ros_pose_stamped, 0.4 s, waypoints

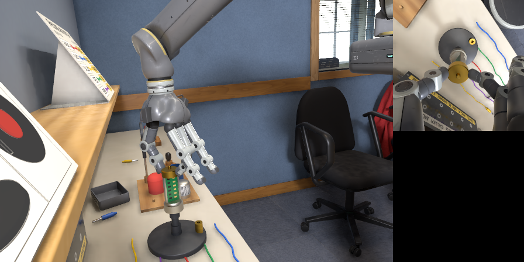R 642 22 201, -1 0 -100, -83 56 0, 33, tips 0 -30 175, 30 102 174, 0 27 177, -30 102 174. Base. Camera 587 651 430, -2 -97 -23, -100 4 -8
pose: {position: {x: 0.6421, y: 0.0223, z: 0.2008}, orientation: {x: 0.469, y: -0.883, z: -0.001, w: 0.003}}
gripper: {position: 0.0329}
thumb: {thumb_x: 0.0000, thumb_y: -0.0297, thumb_z: 0.1750}
index: {index_x: 0.0303, index_y: 0.1017, index_z: 0.1741}
middle: {middle_x: 0.0000, middle_y: 0.0266, middle_z: 0.1766}
ring: {ring_x: -0.0303, ring_y: 0.1020, ring_z: 0.1739}
base: {forward: 0.0000, left: 0.0000, turn_left: 0.000}

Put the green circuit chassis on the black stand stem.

pose: {position: {x: 0.6414, y: 0.0233, z: 0.2007}, orientation: {x: 0.317, y: -0.948, z: 0.000, w: -0.002}}
gripper: {position: 0.0185}
thumb: {thumb_x: 0.0000, thumb_y: 0.0041, thumb_z: 0.1602}
index: {index_x: 0.0303, index_y: 0.1076, index_z: 0.1698}
middle: {middle_x: 0.0000, middle_y: -0.0221, middle_z: 0.1508}
ring: {ring_x: -0.0303, ring_y: 0.1081, ring_z: 0.1697}
base: {forward: 0.0000, left: 0.0000, turn_left: 0.001}
